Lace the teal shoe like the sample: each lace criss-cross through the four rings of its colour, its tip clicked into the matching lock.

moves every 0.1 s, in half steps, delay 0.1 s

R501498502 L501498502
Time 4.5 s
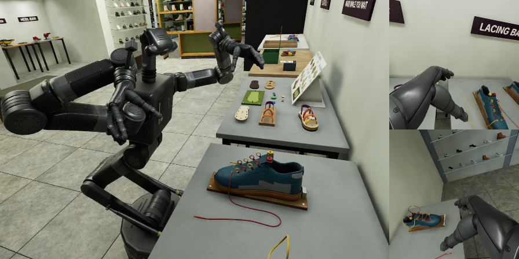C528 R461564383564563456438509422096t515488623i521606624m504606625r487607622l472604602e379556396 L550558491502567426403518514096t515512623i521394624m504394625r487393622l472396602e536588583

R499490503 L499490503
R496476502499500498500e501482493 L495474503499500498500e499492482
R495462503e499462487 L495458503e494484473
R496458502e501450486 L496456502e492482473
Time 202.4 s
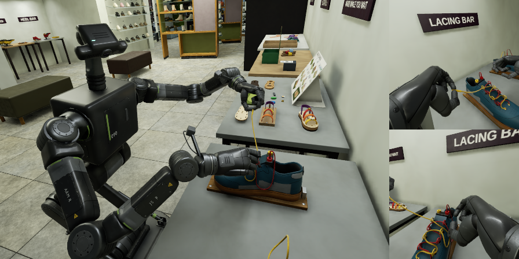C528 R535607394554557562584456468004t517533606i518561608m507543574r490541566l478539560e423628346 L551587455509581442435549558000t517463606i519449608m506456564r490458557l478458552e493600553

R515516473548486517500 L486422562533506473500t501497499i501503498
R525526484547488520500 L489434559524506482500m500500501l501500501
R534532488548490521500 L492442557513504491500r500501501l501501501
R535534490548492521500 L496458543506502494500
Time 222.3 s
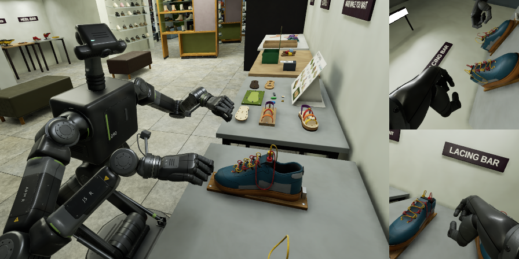C528 R501604378563574523577442472004t517533606i518561608m507543574r490541566l478539560e394616330 L531603461570556456496565576007t518469606i518437608m507457574r490460566l479461559e467631560

done
